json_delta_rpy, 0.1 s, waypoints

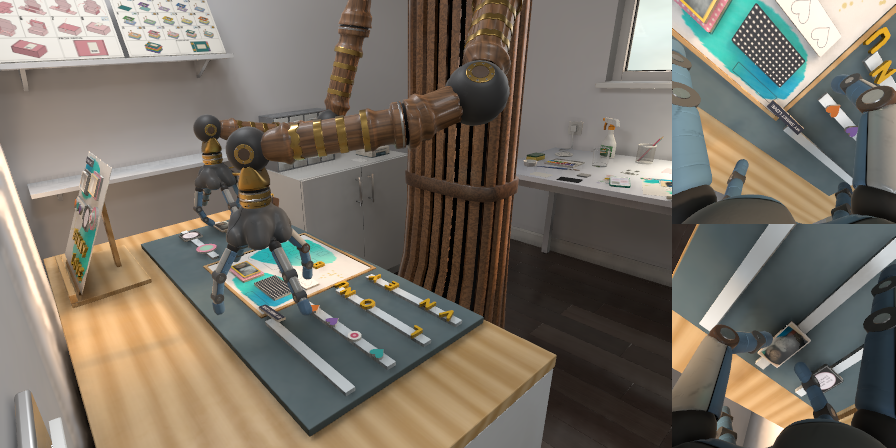R 589 -371 56, 0 0 -100, 100 0 0, 53, tips 0 -36 179, 144 0 159, 0 36 179, -146 0 157. L 719 171 81, 0 0 -100, -100 0 0, 180, tips 0 96 180, 146 0 157, 0 -104 179, -146 0 157. Base. Camera 1046 874 505, -55 -75 -36, -79 60 -6

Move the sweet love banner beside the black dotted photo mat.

{"right": {"rotation": {"roll": 0.1, "pitch": -0.7, "yaw": 0.0}, "thumb": {"thumb_x": 0.0, "thumb_y": 0.0, "thumb_z": -0.5}, "index": {"index_x": 2.4, "index_y": 0.0, "index_z": -1.8}, "middle": {"middle_x": 0.0, "middle_y": 0.6, "middle_z": -0.8}, "ring": {"ring_x": -0.4, "ring_y": 0.0, "ring_z": 0.2}}, "left": {"position": {"x": 0.2, "y": 1.7, "z": 0.1}, "grip": 0.87, "thumb": {"thumb_x": 0.0, "thumb_y": -4.0, "thumb_z": -1.0}, "index": {"index_x": 0.3, "index_y": 0.0, "index_z": -0.5}, "middle": {"middle_x": 0.0, "middle_y": 7.3, "middle_z": -0.9}, "ring": {"ring_x": -0.2, "ring_y": 0.0, "ring_z": 0.4}}, "base": {"forward": -0.1, "left": -0.4, "turn_left": 0.0}}
